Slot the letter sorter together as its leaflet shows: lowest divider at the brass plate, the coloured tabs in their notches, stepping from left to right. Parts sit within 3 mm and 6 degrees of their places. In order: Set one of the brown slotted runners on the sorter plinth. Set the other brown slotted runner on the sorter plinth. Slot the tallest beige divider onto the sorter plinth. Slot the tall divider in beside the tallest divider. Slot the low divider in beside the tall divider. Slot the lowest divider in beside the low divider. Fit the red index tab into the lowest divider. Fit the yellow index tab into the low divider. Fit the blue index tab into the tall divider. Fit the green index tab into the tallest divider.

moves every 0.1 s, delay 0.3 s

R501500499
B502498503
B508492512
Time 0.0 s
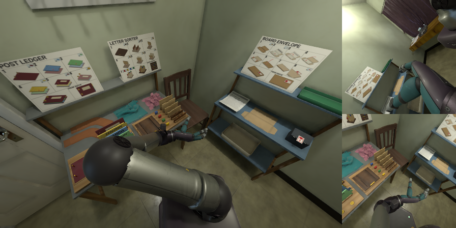C548 R534626347568496574574501432096t515488623i521606624m504606625r487607622l472604602e465562276

B517483525
B525475537
R503500502 B532468547
B538463556
B544459563
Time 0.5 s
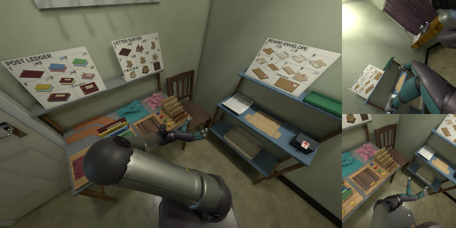C547 R534626347568496574574501432096t515488623i521606624m504606625r487607622l472604602e466562277

B547457568
B549455570
B548455570
B547456568
B544459564
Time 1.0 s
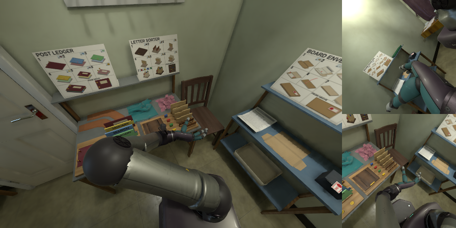C548 R533626347568496574574501432096t515488623i521606624m504606625r487607622l472604602e465562276

B539463557
B532469548
B525475538
B518483527
B510491515
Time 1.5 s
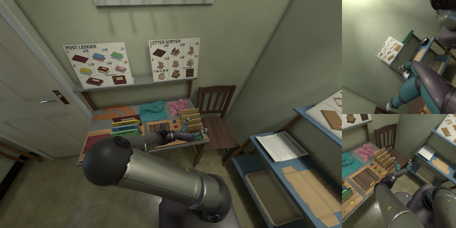C548 R533626346568496574574501432096t515488623i521606624m504606625r487607622l472604602e464562276

hold
hold
hold
hold
hold
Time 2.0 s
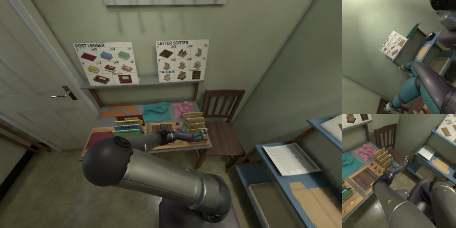C548 R533626346568496574574501432096t515488623i521606624m504606625r487607622l472604602e465562276

hold
Ri501500500r500492501l500499501
Ri502500500m501500500r500462496l502480507
Rm502500500r502437471l505448498
Rm502500500r502447450l507438471
Ri501500500r502475452l505460452
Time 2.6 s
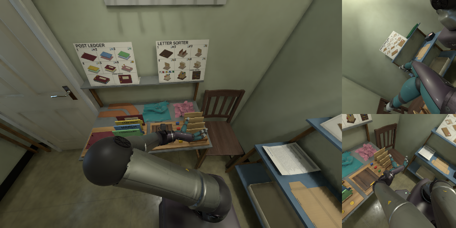C548 R533626347568496574574501432096t515488623i522605624m504606625r487601622l472603603e465562276

Rl502487464
Rr501500492l500500483
Rr501500498
R502502499501501503500t500511501i500485501m500488500r500500498l501501497
R505508499502504508500t500512501
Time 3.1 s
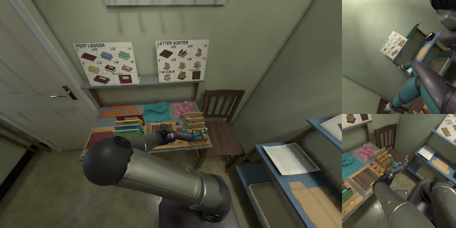C548 R533626347568496574574501432096t515488623i524605624m506606625r490540568l478538564e465562276

R509515499504508516500t500514501i500488500m500488500
R514523499506512524500t500512500i500489500m500488500
R517527499508515529500t500512500i500488500m500488500
R518530499509516532500t500512500i500488500m500488500
R518529500511516532500t500511500i500488500m500488500
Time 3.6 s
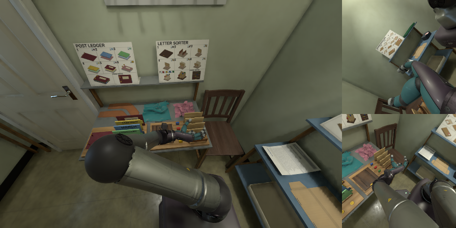C548 R535630346572502570569510429075t515502624i524590625m506593625r490540566l479539560e468559279

R516528501513516531500t500510500i500488500m500488500e529479517
R515527503515517530500t500509500i500488500m500488500e527481515
R514525504518517529500t500509500i500494500m500488500
R513523506520517528500t500510500i500494500m500495500
R512521506522517526500t500506500m500495500
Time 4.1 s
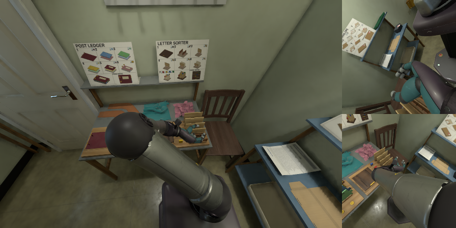C548 R542643346580525555539547421037t515519624i524570626m506573626r490540566l479539560e479550288

R512519507524518523500t501510497i499492498m500494498r500500499l500500499
R513517508525518521500t500503500i500499500m500497500r501500500
R514514510527519519500t501510497i499495498m500495498r500500499l500500499
R516512511528519517500t499499501i501503501m500501501r500500501l500500501
R517509512529520514500l500500501e505498503
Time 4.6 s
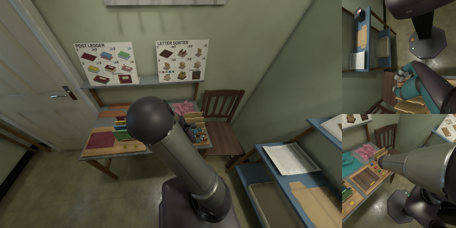C548 R547653348580540545498577436013t516532623i523559625m506561625r490540566l479539559e490545292

R518507512530520512500
R520505512530520510500t500498501i500501500
R520503512530520510500
R521502512530520511500
R520502511530520512500
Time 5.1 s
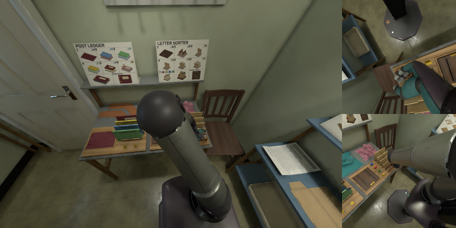C548 R553658353583540538467592477014t515532624i524562626m506562625r490540566l479539560e492544294

R521501510529520513500
R521501509529520513500
R520500509528519515500
R519500508528519517500
R516500507526519520500
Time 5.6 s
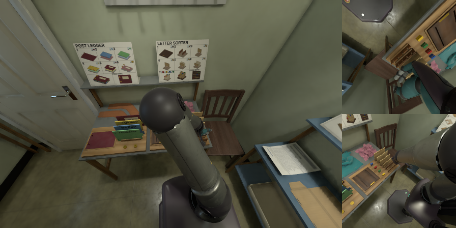C548 R562659357587539529453584528015t515532625i524562625m506562625r490540566l479539560e495544298

R514501505524518522500
R511500504522516525500
R508500503519514528500
R506500502517512530500
R504500501515511532500
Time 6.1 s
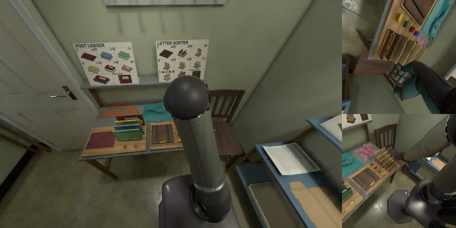C548 R568660360583552522449552568015t515532625i524562625m506562625r490540566l479539560e514538301

R503500500513511533500
R501500498511511535500
R500500496508511536500
R499500495506511536500
R499499493502511537500
